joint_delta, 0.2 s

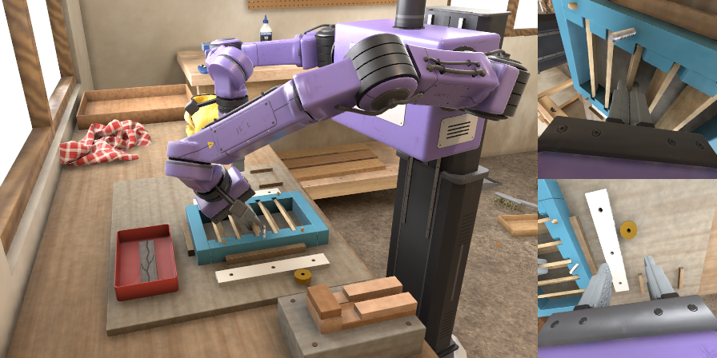R joints 83 43 99 117 -54 -118 -55, 425 -112 898, 0 0 -100, -21 -98 0, 49. L joints 106 8 43 67 9 -102 -35, 470 57 842, -59 -14 -79, 80 -18 -57, 6. Torso joints 685. Base. Camera 813 788 1309, -42 -80 -42, -88 47 -1

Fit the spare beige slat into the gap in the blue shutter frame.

L499501499505496507497494 B500500500
